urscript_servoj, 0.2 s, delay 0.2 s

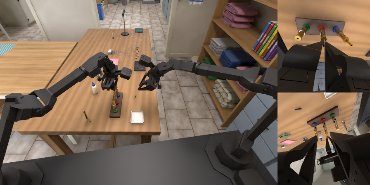R joints 41 4 100 32 41 -44, 382 -92 178, 22 65 -72, -93 36 4, 30. L joints 49 40 42 1 90 -59, 426 40 136, 9 -12 -99, 94 -31 12, 4. Camera -127 -12 649, 70 -10 -71, -14 -99 0
servoj([0.7224, 0.0620, 1.7470, 0.5510, 0.7215, -0.7735]) # right
rq_move(139) # right
servoj([0.8606, 0.6942, 0.7279, 0.0128, 1.5688, -1.0382]) # left
rq_move(240) # left

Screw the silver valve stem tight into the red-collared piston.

servoj([0.8590, 0.6926, 0.7314, 0.0135, 1.5776, -1.8163]) # left
rq_move(255) # left
